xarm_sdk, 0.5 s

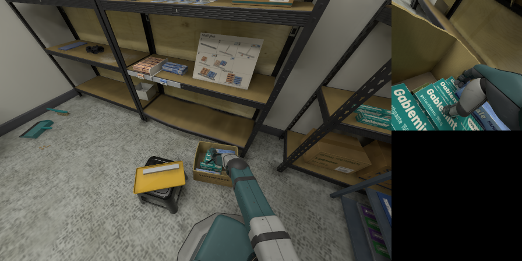R 574 452 108, 14 11 -98, 75 64 18, 59, tips 15 10 124, 21 83 125, 6 86 126. Base. Head 35 49. Camera 4 218 1129, 54 38 -75, 58 -81 0
arm.set_servo_cartesian([573.8, 451.7, 108.3, 169.7, 0.2, 130.3])
arm.set_gripper_position(526)
arm.move_thumb(15.1, 10.1, 124.4)
arm.move_index(21.0, 83.1, 125.0)
arm.move_middle(5.6, 85.9, 125.8)
base.move(0.0, 0.0, 0.0)
head.move(35.4, 48.6)

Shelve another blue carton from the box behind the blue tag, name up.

arm.set_servo_cartesian([541.3, 427.6, 109.5, 170.1, 0.1, 130.3])
arm.set_gripper_position(502)
arm.move_thumb(15.2, 10.2, 124.4)
arm.move_index(21.0, 83.3, 125.0)
arm.move_middle(2.4, 80.9, 124.3)
